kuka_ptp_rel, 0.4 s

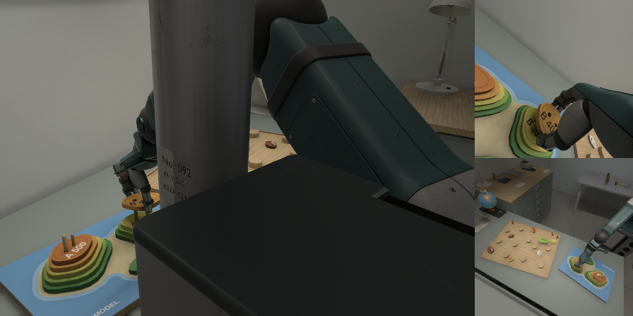R joints -78 49 79 14 -9, 201 685 100, 10 0 -100, 9 100 1, 54, tips 15 11 124, 21 81 125, 4 80 125. Torso joints 598. Base. Camera -201 9 541, 66 64 -40, 71 -71 3

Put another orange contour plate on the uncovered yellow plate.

PTP_REL {A1 0.06, A2 0.65, A3 0.01, A4 -0.65, A5 -0.04}
GRIP(39.5)
